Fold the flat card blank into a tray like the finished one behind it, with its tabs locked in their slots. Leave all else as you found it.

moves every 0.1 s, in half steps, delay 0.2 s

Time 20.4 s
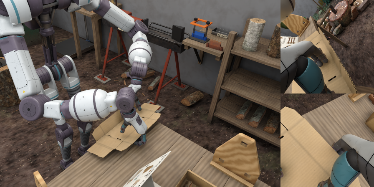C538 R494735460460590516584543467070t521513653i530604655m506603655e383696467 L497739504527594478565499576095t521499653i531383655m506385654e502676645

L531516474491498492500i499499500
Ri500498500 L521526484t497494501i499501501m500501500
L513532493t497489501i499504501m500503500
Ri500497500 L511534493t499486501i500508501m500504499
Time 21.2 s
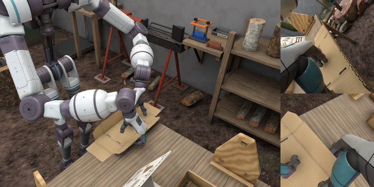C538 R494735461459590516583544467071t521513653i529605654m506603655e383695467 L503740497531591471564503577090t519496653i528382655m506388655e501678642

Lt503498500i502504500
Lt503499500i502503500m500498500
Ri501494500 Lt503500500
R502498501
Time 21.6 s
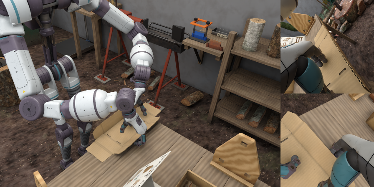C538 R494735461459590516583544466071t521513653i530605655m506603655e383696467 L503740497531591471564503577091t518496653i528383654m506387655e501678643

R500496500 Lt503500500i502502501m500499500
R497488503500500497500 Lt503501500
R493478505498504496500i500495500 L508526499
R487472510498506496500 Lm500499500
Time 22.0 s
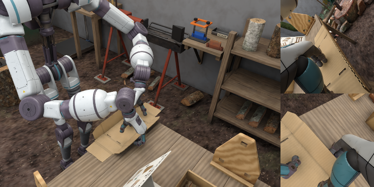C538 R493735461460590517583543466070t521513653i530603655m506603655e382696467 L503740497531591470564503577092t518497653i528383654m506386655e501678643

R483472515498506496500
R479476519497506495500 Li502501500
R478480521498506493500
R473486524499506494500i499492499
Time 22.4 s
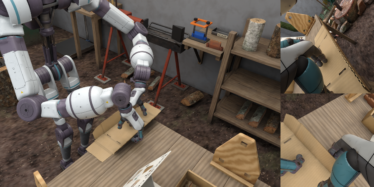C538 R490730463463591517583541462071t521513653i530606655m506603655e379697468 L503740497531590470564503577093t518497653i528383654m506385655e501678643

R471494526498506496500
R471504526498506496500i500491499
R473512524500506497500
R478514521500504497500i500492500 Lt503502501
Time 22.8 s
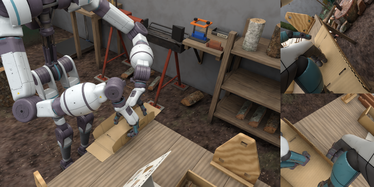C538 R484728469469594516583535457070t521513653i529604654m506603655e371701470 L503740497531590471564503577093t518497653i528383654m506385655e501678643

R485514516498504499500i500492500
R491512511500502500500
hold
Lt504500500i502502501
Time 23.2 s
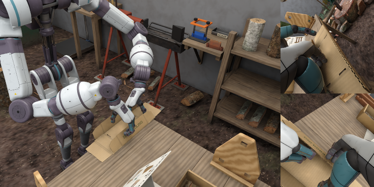C538 R481729472472595516582533453071t521513653i529604654m506604655e366704472 L503740497531590471564503577092t518497654i528383654m506385655e501678642

Lt504498500i502504501m499501500
R500506500 Lt504497500
R509502486502492504500i501491500 Lt504498500i502503501
R520498470502484504500 Lt504499501m499500500
R526498439503474505500 Lt504500501i502502501
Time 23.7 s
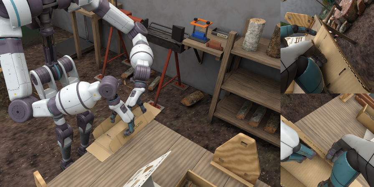C538 R481729472471594516583533455070t521513653i530603654m506604655e366703472 L503740497531590470564503576092t518497653i528383654m506386655e501678642

R526502411503464505500i500496500 L508528499
R515512396502460504500i500499500 Lt504501500
R501522398502460501500i500501500 Lt504500500i502503500
R487524415502460494500i500503500 Lt503499500
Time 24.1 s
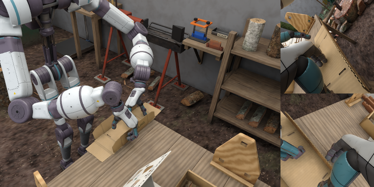C538 R485729456465593510590536475066t521513653i530596654m506603655e370696462 L503740497531590470564503577092t518497654i528383654m506386655e501678643

R480516432503462487500i500506500
R476512447501464483500 Lt504500501
R475510451502464481500i500504500 Lt504500500i502502501
R475512454502464481500 Lt504501500
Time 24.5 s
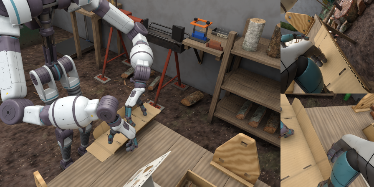C538 R481732442470595502595530501069t521513653i530601655m506603655e363692455 L503741497531590471564503577092t518497653i528383654m506386655e501678642

R475512454502464481500 Lm500499500
R477512455502464481500
R476512460502466481500
R468512482504474485500
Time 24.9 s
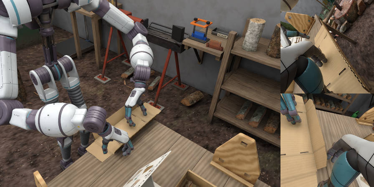C538 R476734433484599497595517526070t521513653i530603654m506603655e353690451 L503740497531590470564503577093t518497653i528383654m506385655e501678643

R458508510503480490500
R454506537503486493500
R454504553504492495500
R470502566505492494500
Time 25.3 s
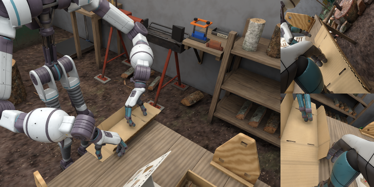C538 R468735434494600497591507541070t521513653i530603654m506603655e343690451 L503740497531590470564503577093t518497653i528383654m506385655e501678643

R487500570504492495500
R514502568504492495500
R536506563505492494500i500501500
R555516553505492494500
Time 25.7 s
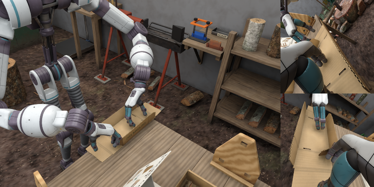C538 R464735448498600499589502546070t521513653i530603654m506603655e336693454 L503740497531590470564503577093t518497653i528383654m506385655e501678643

R565522537504492495500
R559520520503494497500m500502500
R545514505503496497500
R524510499m500502500
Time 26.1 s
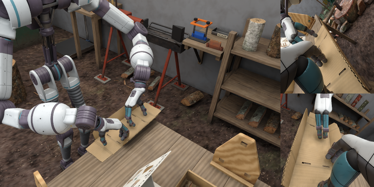C538 R474737456502600501587498550069t521513653i530603654m506602655e342696457 L503740497531590470564503577093t518497653i528383654m506385655e501678643

R511506499
Rm500503500
Rm500504500
R503504497
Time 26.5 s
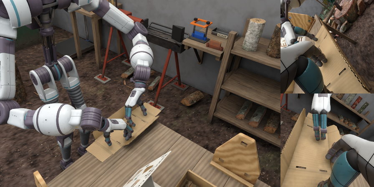C538 R478738457503600502586496551069t521513653i530604654m506602654e347696458 L503740497531590470564503577093t518497653i528383654m506385655e501678643

R486498491
R466492485
R438484468m500502501
R420478456m500501501
R411468451497496497500m500499500
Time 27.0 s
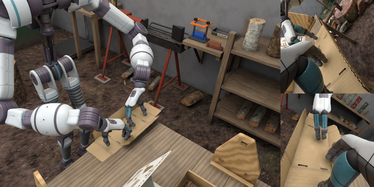C538 R474737455503600502586496551071t521513653i530604654m506605654e340695457 L503740497531590470564503577093t518497653i528383654m506385655e501678643

R413462465491490495500m500497500
R414454492485482493500e408466487
R414454517481476492500
R415466541478474490500
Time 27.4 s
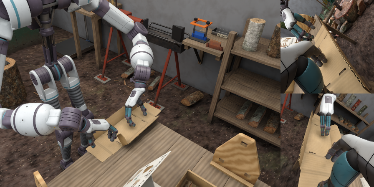C538 R455729447506600497584496555071t521513653i530604654m506604655e322688452 L503740497531590470564503577093t518497653i528383654m506385655e501678643

R418486557478474490500
R424514565479474488500
R431536563480474489500
R451556548485480493500
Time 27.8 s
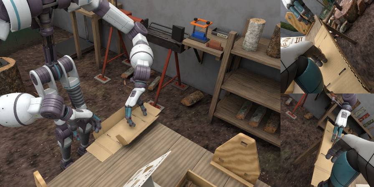C538 R438723456516597483572500569070t521513653i530604654m506603655e300680454 L503740497531590470564503577093t518497653i528383654m506385655e501678643

R479568526491488495500e468508530
R510562498
R535544477502498504500
R557520459505500507500
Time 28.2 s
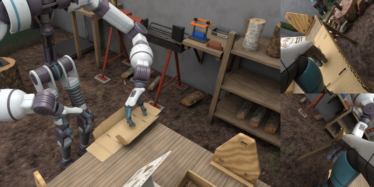C538 R429734464525594476563503577070t521513653i530604654m506603655e292681459 L503741497531590470564503577093t518497653i528383654m506385655e501678642

R568508455506500508500
R576498464506500508500
R581496476505502507500
R583496496505502507500
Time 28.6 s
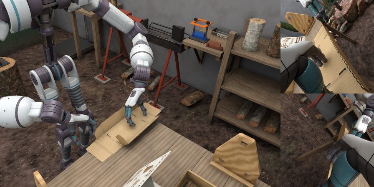C538 R440737457521596479563503578070t521513653i530604654m506603655e307686455 L503741497531590470564503577093t518497653i528383654m506385655e501678643

R582498513505502507500m499502499e593534503
R576502533505502507500
R564508555506502508500m498510500 Lt504498501
R539510566504502508500m499509500
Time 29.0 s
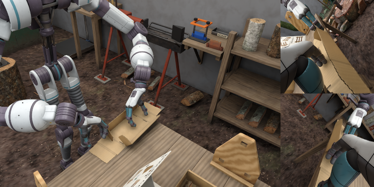C538 R455736456517597483563503578067t521513653i530603655m506598654e325691455 L504741497531590470564503577095t517501652i525385654m506385655e501678643

R519512572502502510500m499511501 Li505494500
R505514561501502508500i499508500
R501514537i499510500
R505508507t500498500i499513499m501504500
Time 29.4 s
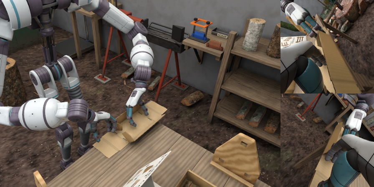C538 R461737468514598488563501578067t521513653i530596655m505606654e330695458 L504741497531590469564504577094t517503652i525391655m506385655e501678643

R510498478t500499500m501501500
R516494451t500496500i499513499m502503500
R519490433t500498500i499510499m501499500 Li502497500
R528496440498502499500t500495500i501503500m500501500 L500522500i502497500
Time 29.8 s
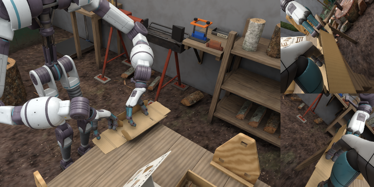C538 R461738469512598487563502578074t521512653i530604655m505609655e331695458 L504741497531590469564504577096t517503652i526387654m506385655e501678643

R540504460497500495500i501497501m500499500 L500516500t504498501i502497500m500499500
R547510497491500485500t500494500i501499501m500503500 L502498501t504499501i502496500m500498500
R542510524485500475500t500493500i500503500m500506500 L506478502t504498501i504499501m501500500
R532512539483500470500i500504500e476530545 L519460508507492503500t504500500i504500500
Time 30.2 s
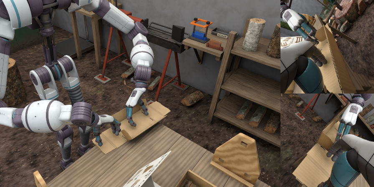C538 R468737457515598485563502578082t521507653i530611655m506609655e337693455 L504741498531590470564503577096t517502653i526386654m506385655e501678643

R524512537486500473500 L540452517511486509500t501495501i502505501m500502500
R514518527491500482500 L561458526516478515500t501501500i501499500m499500500
R506524512496500492500 L578466530519474521500t500498500i500502500m499504500
R503524503 L588470525522472523500t500498500i500503500m500505500
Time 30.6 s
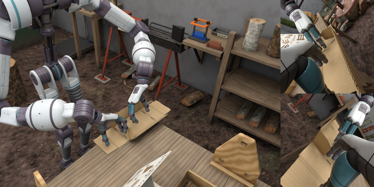C538 R475738463532592476563498578093t521501654i530615655m506615655e334698462 L509733500529593477559501581092t521499654i530387655m506385655e505673643

R501524498 L593474516522472523500t500494500m500506500
R498522499 L594482505521472522500t500492500i500504500m500505500
R498524499 L593494496521472522500t500491500i500503500m500505500
R500524497 L581516489518476520500t500498500i500503500m500505500
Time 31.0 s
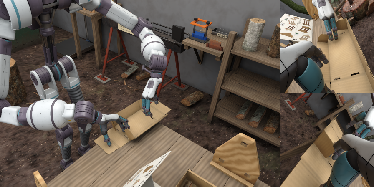C538 R476740464535591475563497578094t521501653i529615655m506615655e333699463 L527726505517598496542497591085t522496654i530389655m506390655e510667638

Ri502500500 L564536482516480515500t500498500i500504500m500504500
Rt502500500 L529550490509488508500t500498500
Rt503499500i503500500 L497548503503496503500i500503500
R500524497 L467538528497500500500t500501500i500499500
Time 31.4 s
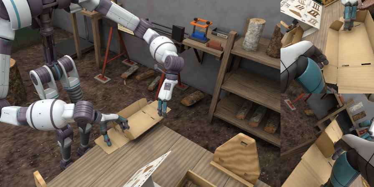C538 R476740464535591475563497577094t520501653i528615654m506615655e333699463 L540729504504600508529491595076t522490654i530393655m506395655e512667629

Rt504499500 L449520541494502501500t500494500i500504500m500503500
L437506542494504501500t500488499i500508499m500505499
Ri503500501 L431500531493504502500t501483498i500512499m500506499
Rt505500500i504500501 L429498514493504502500t500503500i500499500m500498500
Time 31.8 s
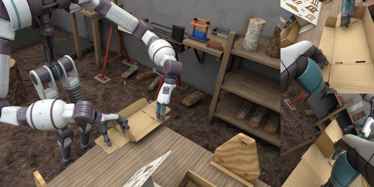C538 R476740464535591475563497577094t520500653i529615654m506615655e333699463 L534735510502600507528493596069t522487654i530396655m506398654e509670638

L429500496495504503500
L436502471495504503500m500495501
Rt505500501 L444508452495504503500i500497500
L461512437493504502500
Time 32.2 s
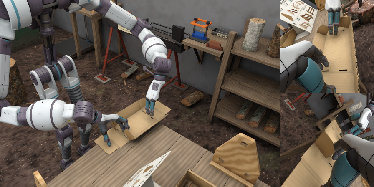C538 R476740464535590475563497577094t520501653i529615655m506615655e333699463 L519735512501600502531497595066t522485654i530399655m506398654e505672643

Ri504500500 L479518431493504502500
Rt506500500 L493516442495502503500
L500514459
L502508478497500500500
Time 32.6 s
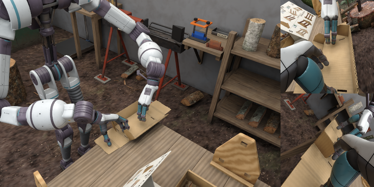C538 R476740464535590475563497577094t520501653i530615655m506615655e333699463 L511737500500600498533502594070t522487654i530397655m506397655e504678633

hold
Rt506500501
hold
Ri503499501
